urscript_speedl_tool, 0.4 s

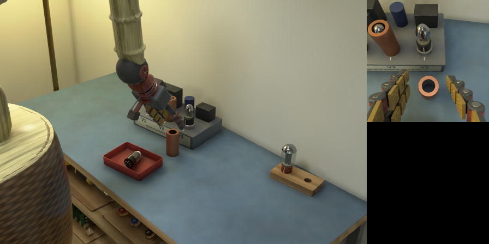R -27 736 1315, 34 81 48, 81 1 -59, 60. Camera 1658, 1 49 87, 100 -1 0

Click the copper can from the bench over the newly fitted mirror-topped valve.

speedl(in_tool([-0.033, 0.002, 0.068, 0.00, 0.00, 0.00]), a=5)
rq_move(139)
